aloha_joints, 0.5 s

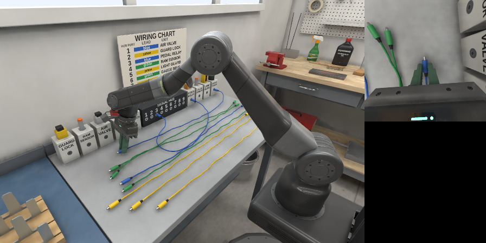R joints -27 56 56 15 60 -64, 663 294 14, 2 26 -97, 100 -8 0, 12. Torso joints 420. Base. Camera 16 627 556, 59 -63 -51, -72 -69 1
[-0.475, 0.985, 0.976, 0.254, 1.053, -1.124, 0.11, 0.420, 0.000, 0.000, 0.000]

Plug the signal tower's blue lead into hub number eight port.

[-0.482, 0.902, 1.015, 0.222, 1.053, -0.939, 0.00, 0.420, 0.000, 0.000, 0.000]
